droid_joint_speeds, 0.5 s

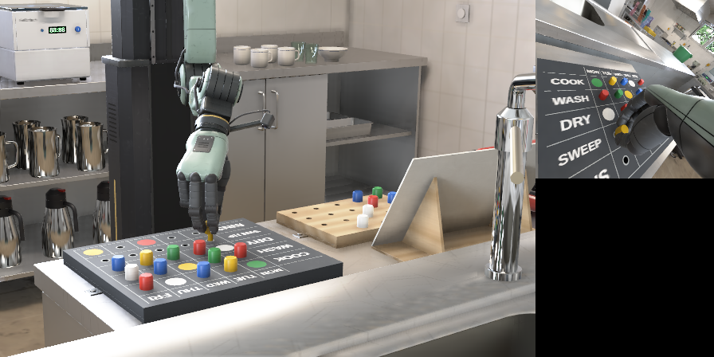R joints 24 -3 106 -16 -70 27, 504 -226 38, 0 0 -100, 64 -77 0, 12, tips 19 39 148, 31 70 150, 8 71 150, -13 51 68. Torso joints 784. Camera 1855 -1032 511, -80 55 -24, 57 82 1

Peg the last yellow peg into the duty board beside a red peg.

[0.00, 0.00, -0.04, 0.00, 0.04, 0.01, 1.00, 0.000, 0.000, 0.000, 0.000, 0.000, 0.000, 0.000, 0.000, 0.000, 0.000, 0.000, 0.000, 0.000]
